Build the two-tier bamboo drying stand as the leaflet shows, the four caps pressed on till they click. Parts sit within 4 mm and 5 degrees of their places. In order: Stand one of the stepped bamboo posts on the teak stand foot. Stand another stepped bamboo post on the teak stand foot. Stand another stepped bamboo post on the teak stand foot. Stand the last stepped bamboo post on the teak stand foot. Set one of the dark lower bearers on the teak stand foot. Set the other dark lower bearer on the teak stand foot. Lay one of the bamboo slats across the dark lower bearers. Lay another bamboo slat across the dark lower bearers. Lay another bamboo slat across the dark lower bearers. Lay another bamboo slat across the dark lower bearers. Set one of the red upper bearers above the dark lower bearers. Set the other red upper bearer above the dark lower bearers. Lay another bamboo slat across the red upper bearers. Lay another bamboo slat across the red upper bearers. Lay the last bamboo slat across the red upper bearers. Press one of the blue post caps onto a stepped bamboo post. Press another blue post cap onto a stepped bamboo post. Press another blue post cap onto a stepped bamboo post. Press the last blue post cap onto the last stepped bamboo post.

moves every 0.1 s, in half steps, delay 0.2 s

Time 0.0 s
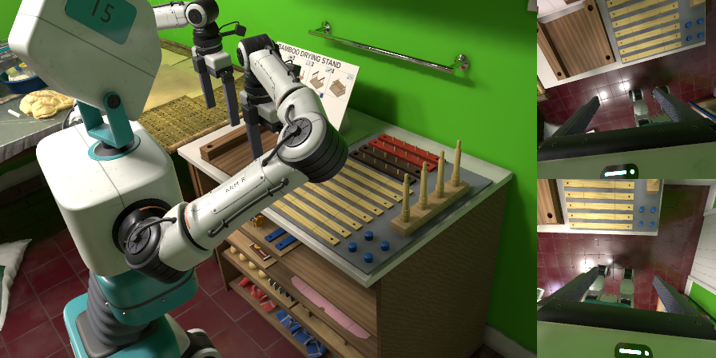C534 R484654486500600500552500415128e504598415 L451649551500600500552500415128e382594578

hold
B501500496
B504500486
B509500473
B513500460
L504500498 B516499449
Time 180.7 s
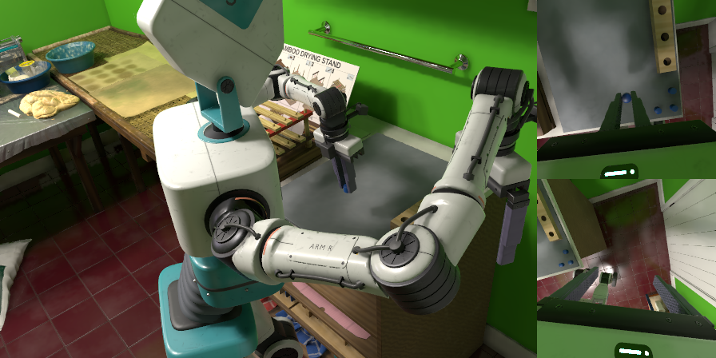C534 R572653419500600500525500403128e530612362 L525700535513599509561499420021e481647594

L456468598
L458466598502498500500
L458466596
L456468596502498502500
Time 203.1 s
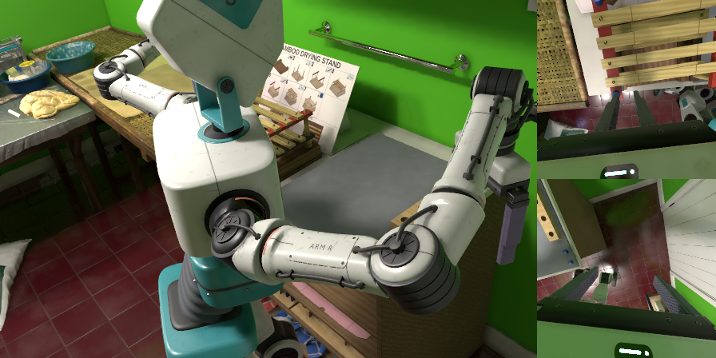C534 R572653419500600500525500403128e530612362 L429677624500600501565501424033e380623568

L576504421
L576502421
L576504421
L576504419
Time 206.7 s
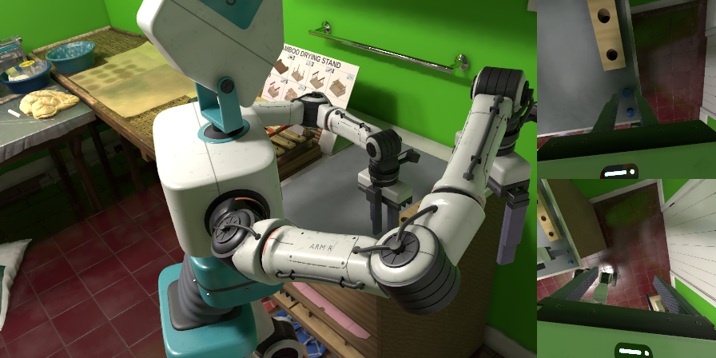C534 R572653419500600500525500403128e530612362 L545719496500600500560500420038e509659562

L502530500500502502500e498506500
L502536500
L502532500500500500500
L500520500
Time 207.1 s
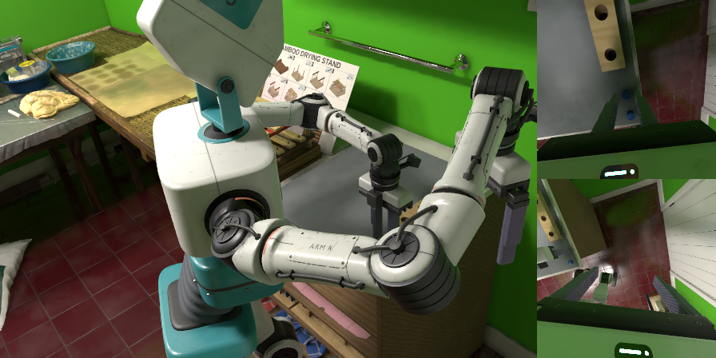C534 R572653419500600500524500403128e530612362 L546724496499600500559500419038e509661562

hold
hold
L500500500500500500462
hold
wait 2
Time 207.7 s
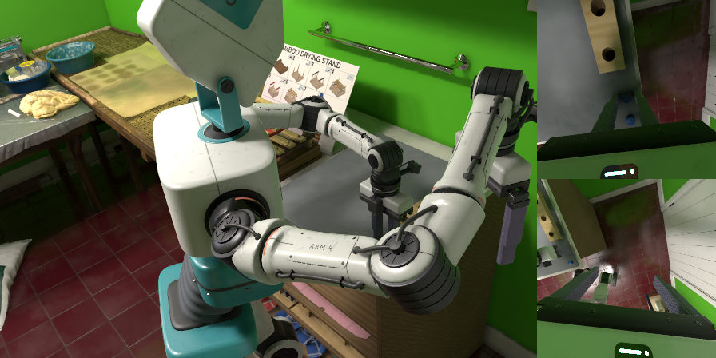C534 R572653419500600500525500403128e530612362 L546727497500600500559500419038e509662562

hold
hold
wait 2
L500488500
L500472500
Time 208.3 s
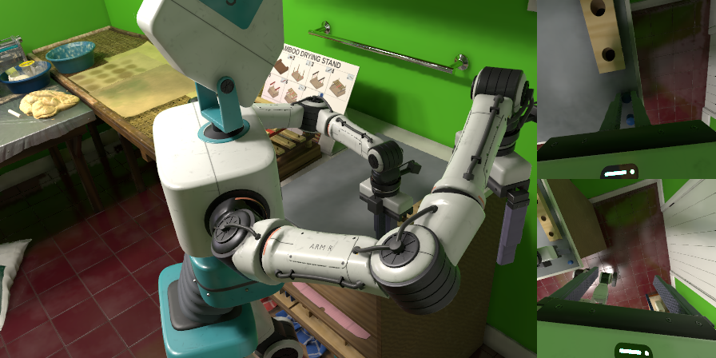C534 R572653419500600500524500403128e530612362 L546726496500600500559500419021e509662562

L498452504
L497438512
L489438533
L480442556500498500500
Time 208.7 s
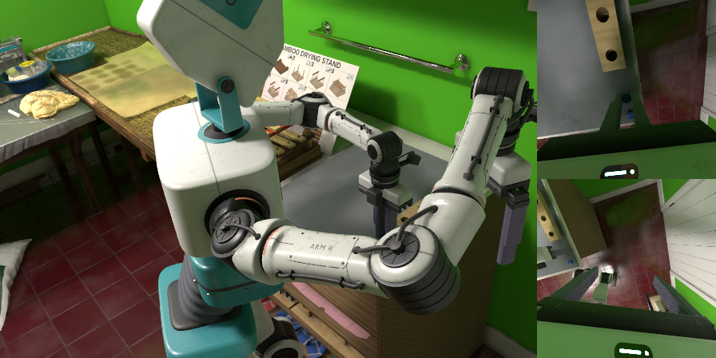C534 R572653419500600500525500403128e530612362 L545717498500600500559500419021e509658563

L474452580
L469458593e449474573
L466464597500498502500e441474572
L466468597
